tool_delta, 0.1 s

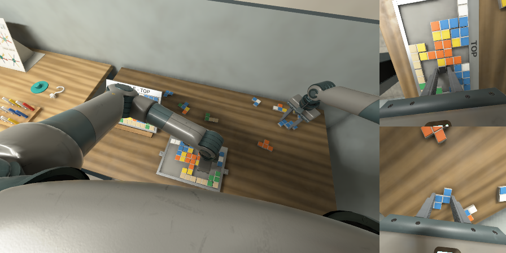R 523 754 423, 0 100 0, -49 0 87, 48. L 67 741 194, 0 100 0, 27 0 96, 30. Base. Head 9 62. Camera 770, 0 88 47, 100 0 0

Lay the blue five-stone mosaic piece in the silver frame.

R500500492500500500490 L501500492500500500508 B500500500
